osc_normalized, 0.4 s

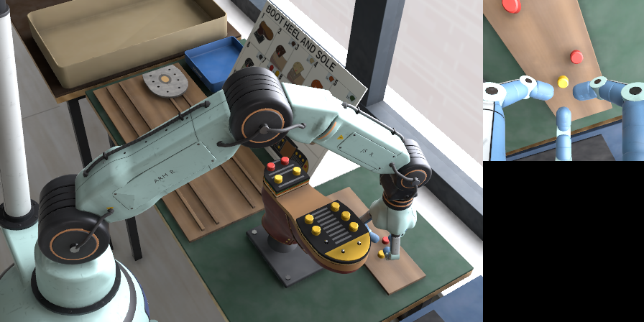R 555 -192 847, 0 0 -100, 54 -84 0, 26, tips 0 -21 133, 18 10 133, -19 11 133. Base. Camera -129 -738 1947, 35 60 -72, 86 -50 1

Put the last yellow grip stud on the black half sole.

[-0.003, -0.004, -0.233, -0.007, -0.012, -0.015, 0.63, 0.000, 0.000, 0.000, 0.000, 0.000, 0.000, 0.000, 0.000, 0.000, 0.000, 0.000, 0.000]
